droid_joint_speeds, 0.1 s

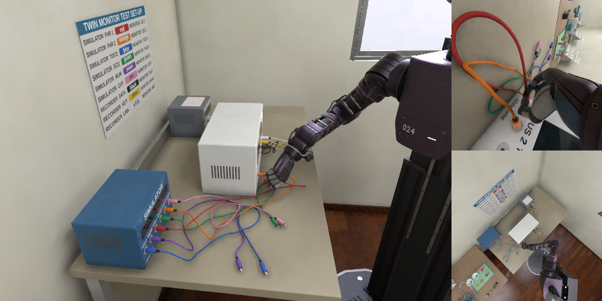R joints -32 43 7 130 22 -46 -47, 364 -310 46, 53 -53 -66, 56 80 -20, 3, tips 15 28 90, 16 49 92, 6 38 52, -8 36 47, -19 35 42. Torso joints 714. Base. Camera 847 413 666, -36 -79 -49, -90 44 -4

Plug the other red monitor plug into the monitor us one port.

[0.02, 0.00, -0.01, 0.00, 0.00, -0.01, -0.01, 1.00, 0.000, 0.000, 0.000, 0.000, 0.000, 0.000, 0.000, 0.000, 0.000, 0.000, 0.000, 0.000, 0.000, 0.000, 0.000, 0.000, 0.000, 0.000, 0.00]
